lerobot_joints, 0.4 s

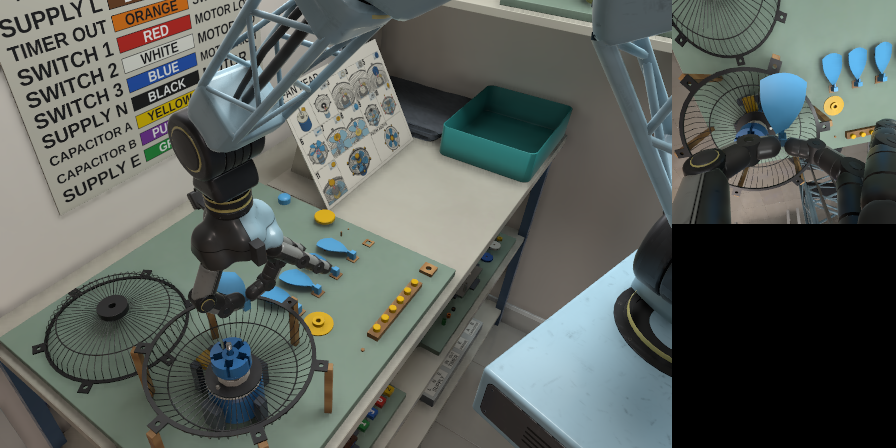R joints -79 36 -49 118 36 44 95, 496 353 190, 0 -4 -100, 4 -100 4, 4, tips 0 -16 158, 30 119 162, 0 11 160, -30 123 158. Torso joints 596. Base. Camera -1 584 763, 61 -49 -63, -61 -79 2
{"j1.pos": -78.7, "j2.pos": 35.9, "j3.pos": -48.9, "j4.pos": 117.6, "j5.pos": 36.0, "j6.pos": 44.3, "j7.pos": 95.3, "grip.pos": 2, "thumb_x.pos": 0.0, "thumb_y.pos": -16.3, "thumb_z.pos": 157.9, "index_x.pos": 30.3, "index_y.pos": 118.9, "index_z.pos": 162.1, "middle_x.pos": 0.0, "middle_y.pos": 10.7, "middle_z.pos": 159.8, "ring_x.pos": -30.3, "ring_y.pos": 123.2, "ring_z.pos": 158.5, "t1.pos": 595.6, "forward.pos": 0.0, "left.pos": 0.0, "turn_left.pos": 0.0}

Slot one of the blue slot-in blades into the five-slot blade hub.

{"j1.pos": -81.6, "j2.pos": 38.8, "j3.pos": -47.8, "j4.pos": 115.0, "j5.pos": 39.2, "j6.pos": 45.0, "j7.pos": 100.0, "grip.pos": 0, "thumb_x.pos": 0.0, "thumb_y.pos": -12.8, "thumb_z.pos": 155.8, "index_x.pos": 30.3, "index_y.pos": 121.6, "index_z.pos": 159.8, "middle_x.pos": 0.0, "middle_y.pos": 4.0, "middle_z.pos": 156.5, "ring_x.pos": -30.3, "ring_y.pos": 123.8, "ring_z.pos": 158.0, "t1.pos": 596.0, "forward.pos": 0.2, "left.pos": 0.1, "turn_left.pos": 0.0}
